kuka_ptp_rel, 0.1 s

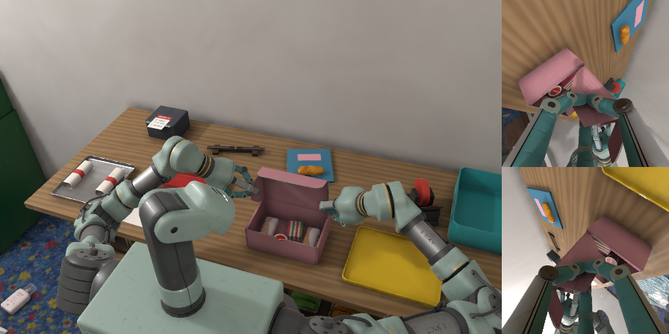R joints 61 48 -53 115 -126 74 46, 543 -120 146, 43 60 -67, -90 26 -34, 2, tips 0 -8 145, 7 2 144, -10 7 147. L joints 52 38 -38 112 -135 90 32, 549 100 146, 39 -63 -67, 92 20 34, 4, tips 0 9 146, 7 -2 145, -11 -7 148. Torso joints 283. Base. Camera -327 -280 1017, 71 31 -64, 36 -93 -5

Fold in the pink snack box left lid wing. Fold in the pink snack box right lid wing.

R: PTP_REL {A1 -2.97, A2 0.20, A3 0.37, A4 3.37, A5 -5.89, A6 -1.07, A7 5.62}
R: GRIP(0.0)
R: SET_thumb({thumb_x 0.0, thumb_y -1.1, thumb_z 1.2})
R: SET_index({index_x 1.3, index_y 1.1, index_z 1.1})
R: SET_middle({middle_x -1.1, middle_y 0.1, middle_z 0.6})
L: PTP_REL {A1 -3.42, A2 0.01, A3 0.84, A4 3.23, A5 -3.77, A6 -1.92, A7 3.63}
L: GRIP(0.0)
